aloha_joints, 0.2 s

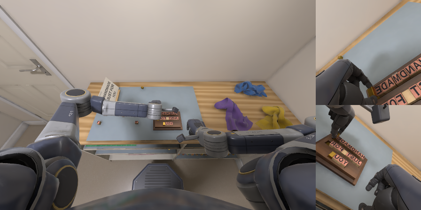R joints 62 77 -132 140 10 -77 97, 316 -170 110, 0 0 -100, 100 0 0, 16, tips 15 25 124, 15 69 125, 7 44 75, -10 40 66, -21 39 60. L joints 16 70 -108 96 28 -76 96, 474 -1 65, 3 -1 -100, -100 0 -3, 7, tips 15 -30 124, 16 -60 125, 6 -45 63, -11 -43 56, -22 -42 51. Torso joints 663. Base. Head 0 54. Camera 106 -1 664, 58 0 -82, 0 -100 0
[0.287, 1.227, -1.883, 1.678, 0.481, -1.321, 1.682, 0.08, 0.015, -0.030, 0.124, 0.016, -0.060, 0.125, 0.006, -0.045, 0.063, -0.011, -0.043, 0.056, -0.022, -0.042, 0.051, 1.090, 1.347, -2.300, 2.440, 0.180, -1.345, 1.691, 0.17, 0.015, 0.025, 0.124, 0.015, 0.069, 0.125, 0.007, 0.044, 0.075, -0.010, 0.040, 0.066, -0.021, 0.039, 0.060, 0.663, 0.000, 0.000, 0.000, -0.001, 0.951]

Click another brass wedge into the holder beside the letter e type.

[0.282, 1.217, -1.889, 1.670, 0.468, -1.320, 1.688, 0.00, 0.017, -0.041, 0.121, 0.017, -0.050, 0.122, 0.006, -0.045, 0.063, -0.011, -0.043, 0.055, -0.021, -0.041, 0.051, 1.089, 1.346, -2.300, 2.440, 0.180, -1.345, 1.691, 0.17, 0.015, 0.025, 0.124, 0.015, 0.068, 0.125, 0.007, 0.043, 0.074, -0.010, 0.040, 0.066, -0.021, 0.039, 0.059, 0.663, 0.000, 0.000, 0.000, -0.002, 0.950]
